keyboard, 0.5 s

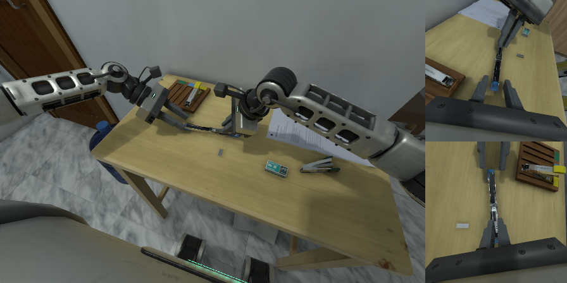R 40 383 351, -39 87 31, 4 -32 95, 8. L -93 385 377, 78 62 -14, -17 0 -99, 33. Base. Head 18 52. Camera 421, 0 79 61, 100 0 0

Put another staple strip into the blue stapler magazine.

R> f4 k7 e2 j1 x2 L> d3 f17 s1
